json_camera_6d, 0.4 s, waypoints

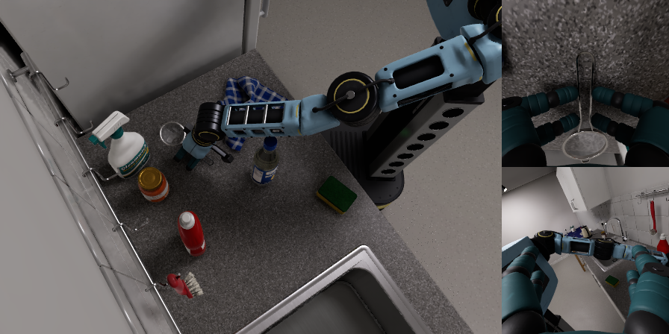R 154 -477 707, 26 93 -26, -92 32 24, 112, tips 19 -66 131, 19 66 131, -19 66 131, -19 -66 131. L -152 -40 1076, -30 26 92, -55 74 -39, 13, tips 19 14 110, 19 -15 110, -19 -14 110, -19 14 110. Camera 1004, 6 -35 -93
{"right": {"position": [0.154, -0.477, 0.707], "rotation": [-0.305, -0.174, -0.936, -0.917, 0.320, 0.239], "gripper": 0.112, "thumb": [0.019, -0.066, 0.131], "index": [0.019, 0.066, 0.131], "middle": [-0.019, 0.066, 0.131], "ring": [-0.019, -0.066, 0.131]}, "left": {"position": [-0.152, -0.040, 1.076], "rotation": [0.781, 0.619, 0.083, -0.546, 0.741, -0.392], "gripper": 0.013, "thumb": [0.019, 0.014, 0.110], "index": [0.019, -0.015, 0.110], "middle": [-0.019, -0.014, 0.110], "ring": [-0.019, 0.014, 0.110]}}

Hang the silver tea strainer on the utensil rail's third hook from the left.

{"right": {"position": [0.153, -0.477, 0.707], "rotation": [-0.305, -0.173, -0.936, -0.917, 0.320, 0.240], "gripper": 0.112, "thumb": [0.019, -0.066, 0.131], "index": [0.019, 0.066, 0.131], "middle": [-0.019, 0.066, 0.131], "ring": [-0.019, -0.066, 0.131]}, "left": {"position": [-0.152, -0.039, 1.077], "rotation": [0.781, 0.619, 0.083, -0.545, 0.741, -0.392], "gripper": 0.000, "thumb": [0.019, 0.007, 0.103], "index": [0.019, -0.003, 0.100], "middle": [-0.019, -0.003, 0.101], "ring": [-0.019, 0.002, 0.101]}}
